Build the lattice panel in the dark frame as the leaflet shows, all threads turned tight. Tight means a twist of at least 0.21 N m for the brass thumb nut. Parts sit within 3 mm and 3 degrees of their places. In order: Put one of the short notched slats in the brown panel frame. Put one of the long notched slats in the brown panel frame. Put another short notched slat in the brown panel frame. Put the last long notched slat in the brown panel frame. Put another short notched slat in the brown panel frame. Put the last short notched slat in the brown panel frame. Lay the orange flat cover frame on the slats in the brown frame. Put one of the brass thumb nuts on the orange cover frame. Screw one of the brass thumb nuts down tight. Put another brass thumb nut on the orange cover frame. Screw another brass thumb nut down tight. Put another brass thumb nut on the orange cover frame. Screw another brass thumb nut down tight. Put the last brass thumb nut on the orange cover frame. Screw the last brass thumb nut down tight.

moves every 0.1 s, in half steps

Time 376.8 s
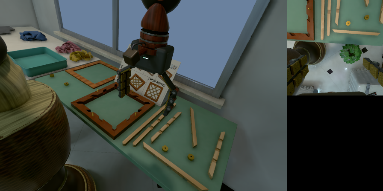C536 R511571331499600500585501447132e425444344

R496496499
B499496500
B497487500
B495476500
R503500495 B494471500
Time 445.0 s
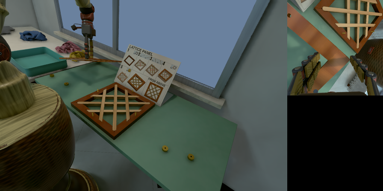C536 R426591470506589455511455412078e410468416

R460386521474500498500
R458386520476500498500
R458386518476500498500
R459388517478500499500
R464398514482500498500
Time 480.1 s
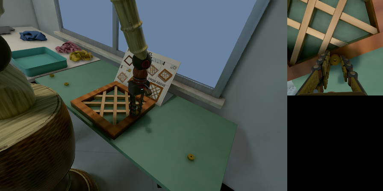C536 R509630391500600500589500545027e462469369

R496496499500628500500
R496496499500628500500
R496496499500628500500
R496496499500628500500
R496496499500628500500
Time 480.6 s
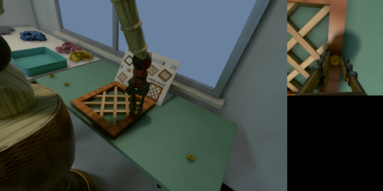C536 R509630391500600500579500439026e462469369

R496496499502628500500
R496496499502628500500
R496496499502628500500
R496496499500628500500
R496496501500628500500
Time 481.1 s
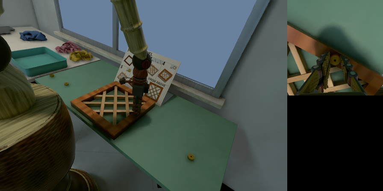C536 R509630390500600500479500402026e462469369

R496496501502628500500
R496496501502628500500
R498496501502628500500
R498496501500628498500
R498496501500628498500
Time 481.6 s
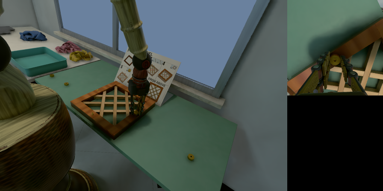C536 R509630390500600500403500477026e462469369

R498496501500628500500
R498496500502620500510
R498496500502584499507
R498496500500542498500
R498496500500514500500
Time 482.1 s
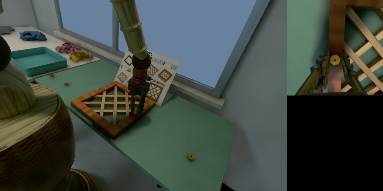C536 R509630391500600500417500556032e462469369

hold
hold
hold
hold
R498496500500450500500
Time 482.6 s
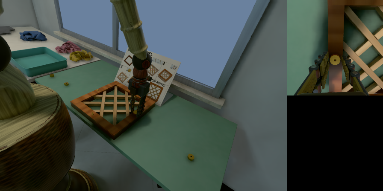C536 R509630391500600500417500556034e462469369

R498496500500400500500
R498496500500374500500
R496496499500372500500
R496496499500372500500
R498496500500372500500
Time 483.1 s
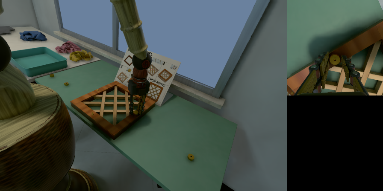C536 R509630391500600500412500452033e462469369

R498498500500372500500
R498498500500372500500
R498498500500372500500
R498496500500372498500
R498496500500374500500
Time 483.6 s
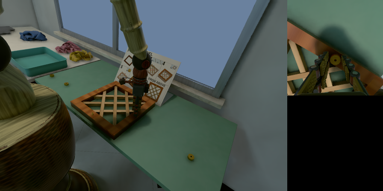C536 R509630391500600500506500400034e462469369

R496496499500374500500
R498496500500372500500
R498496500500372500500
R498496500500372500500
R498498500500372498500
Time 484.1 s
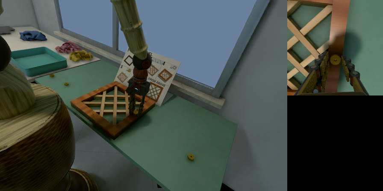C536 R509630391499600500592501462034e462469369

R498498500500372498500
R498496500499372498500
R498496500498372500500
R496496499500372500500
R498496500500372500500
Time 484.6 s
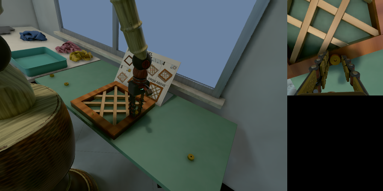C536 R509630391500600500574500567034e462469369

R498496500500374500500
R498496500500374500500
R498496500500380500487
R498496500500416498500
R496498499500458498500
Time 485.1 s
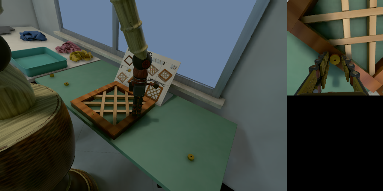C536 R509630391500600500491500600033e462469369

R496498499500486500500
hold
hold
hold
hold
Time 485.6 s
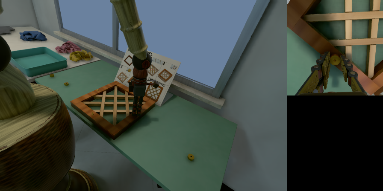C536 R509630391500600500488500599027e462469369

R498496500500508498500
R498496500500550498490
R498496500500596500500
R498496500500622500500
R499496498500628500500
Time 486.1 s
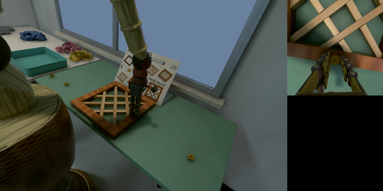C536 R509630391500600500552500585026e461469369

R499496498500628500500
R499496498502628500500
R497496497500628500500
R497496497500628500500
R496496499500628500500
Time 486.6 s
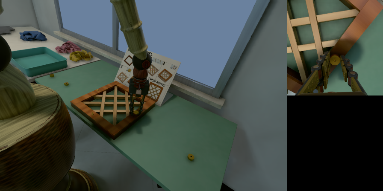C536 R509630391500600500600500490026e461469369

R496496499500628500500
R496496499500628500500
R496496499500628500500
R496496499500628500500
R496496499500628500500
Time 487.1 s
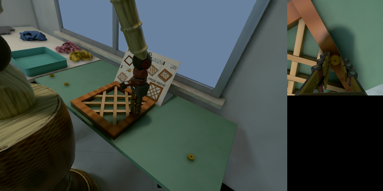C536 R509630391500600500534500406026e461470369

R496496499500628500500
R496494499500628500500
R496494501500628500500
R496494501500628498500
R496494501500626498500
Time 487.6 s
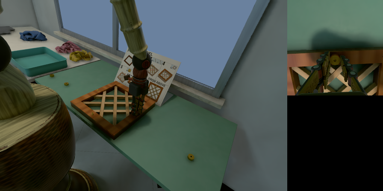C536 R509630390500600499430500429026e461470369

R498494501502626499500
R498494501502628500500
R498494501502628500500
R498494501502628499500
R498494501500620498510
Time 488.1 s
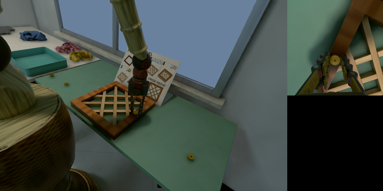C536 R509630391500600500405500531026e461470369

R498494500500584498507
R498494500500542500500
R498494500502514500500
hold
hold
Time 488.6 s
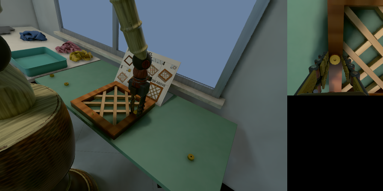C536 R509630391499600500418499557033e461470369

R498498500
Re514494512
hold
hold
hold
hold
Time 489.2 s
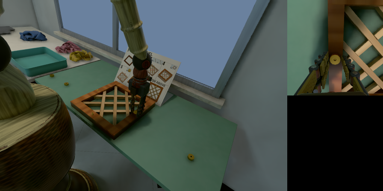C536 R509630391500600500418500557033e462469369

R496496499500450500500
R498496500498400500500
R498496500499374498500
R498498500500374498500
R496498499500372500500
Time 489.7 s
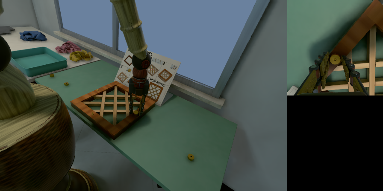C536 R509630391500600500401500484033e462469369

R497496497500372500500
R498496500500372500500
R498496500500374500500
R498498500498372500500
R496498499498372500500
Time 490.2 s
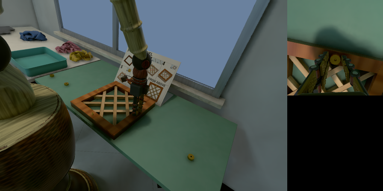C536 R509630391500600500472500404033e462469369

R496496499500372500500
R498496500500372500500
R498496500500372500500
R498498500498372500500
R498496500498374500500
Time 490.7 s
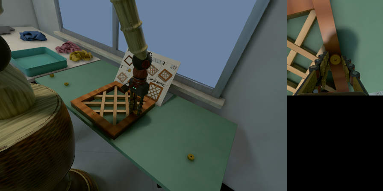C536 R509630391500600500575500433033e462469369

R498496500500374500500
R498496500500372500500
R498498500500372498500
R498496500500372498500
R496496499500372500500
